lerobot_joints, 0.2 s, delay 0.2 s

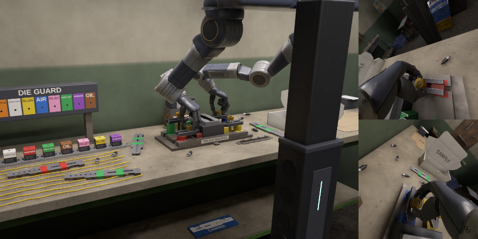R joints -13 55 -35 35 0 -109 128, 561 -116 110, 0 0 -100, -18 -98 0, 27, tips 12 27 124, 25 69 126, 5 69 125, -10 43 56, -22 41 51. L joints 15 49 -54 50 69 -106 -122, 458 108 89, 0 0 -100, 85 52 -1, 27, tips 19 -26 124, 24 -68 126, 7 -68 126, -10 -43 56, -22 -41 51. Torso joints 742. Base. Camera -778 804 518, 85 -45 -27, -46 -89 1
{"right_j1.pos": -12.8, "right_j2.pos": 55.1, "right_j3.pos": -35.1, "right_j4.pos": 34.7, "right_j5.pos": -0.2, "right_j6.pos": -109.3, "right_j7.pos": 128.4, "right_grip.pos": 28, "right_thumb_x.pos": 12.3, "right_thumb_y.pos": 27.0, "right_thumb_z.pos": 124.3, "right_index_x.pos": 24.8, "right_index_y.pos": 68.5, "right_index_z.pos": 125.8, "right_middle_x.pos": 5.5, "right_middle_y.pos": 69.3, "right_middle_z.pos": 125.4, "right_ring_x.pos": -9.9, "right_ring_y.pos": 43.0, "right_ring_z.pos": 56.0, "right_little_x.pos": -21.8, "right_little_y.pos": 41.4, "right_little_z.pos": 51.2, "left_j1.pos": 15.3, "left_j2.pos": 49.3, "left_j3.pos": -54.3, "left_j4.pos": 49.6, "left_j5.pos": 69.1, "left_j6.pos": -106.1, "left_j7.pos": -122.3, "left_grip.pos": 28, "left_thumb_x.pos": 18.7, "left_thumb_y.pos": -25.7, "left_thumb_z.pos": 124.3, "left_index_x.pos": 24.0, "left_index_y.pos": -67.6, "left_index_z.pos": 125.5, "left_middle_x.pos": 6.6, "left_middle_y.pos": -67.7, "left_middle_z.pos": 125.8, "left_ring_x.pos": -9.7, "left_ring_y.pos": -42.7, "left_ring_z.pos": 56.0, "left_little_x.pos": -21.9, "left_little_y.pos": -41.4, "left_little_z.pos": 50.6, "t1.pos": 742.2, "forward.pos": 0.0, "left.pos": 0.0, "turn_left.pos": 0.0}

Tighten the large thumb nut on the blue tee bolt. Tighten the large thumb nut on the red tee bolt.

{"right_j1.pos": 0.7, "right_j2.pos": 43.6, "right_j3.pos": -49.3, "right_j4.pos": 61.7, "right_j5.pos": -4.6, "right_j6.pos": -101.6, "right_j7.pos": 100.8, "right_grip.pos": 41, "right_thumb_x.pos": 13.7, "right_thumb_y.pos": 20.0, "right_thumb_z.pos": 124.3, "right_index_x.pos": 24.2, "right_index_y.pos": 73.8, "right_index_z.pos": 125.3, "right_middle_x.pos": 5.9, "right_middle_y.pos": 74.5, "right_middle_z.pos": 125.5, "right_ring_x.pos": -9.9, "right_ring_y.pos": 40.8, "right_ring_z.pos": 60.7, "right_little_x.pos": -21.8, "right_little_y.pos": 40.4, "right_little_z.pos": 53.7, "left_j1.pos": 26.5, "left_j2.pos": 37.3, "left_j3.pos": -48.0, "left_j4.pos": 66.0, "left_j5.pos": 63.8, "left_j6.pos": -95.7, "left_j7.pos": -93.2, "left_grip.pos": 41, "left_thumb_x.pos": 16.5, "left_thumb_y.pos": -19.7, "left_thumb_z.pos": 124.3, "left_index_x.pos": 24.0, "left_index_y.pos": -74.5, "left_index_z.pos": 125.5, "left_middle_x.pos": 6.6, "left_middle_y.pos": -74.0, "left_middle_z.pos": 125.8, "left_ring_x.pos": -9.7, "left_ring_y.pos": -41.3, "left_ring_z.pos": 61.7, "left_little_x.pos": -21.5, "left_little_y.pos": -39.8, "left_little_z.pos": 55.2, "t1.pos": 742.5, "forward.pos": -0.1, "left.pos": -0.1, "turn_left.pos": 0.0}
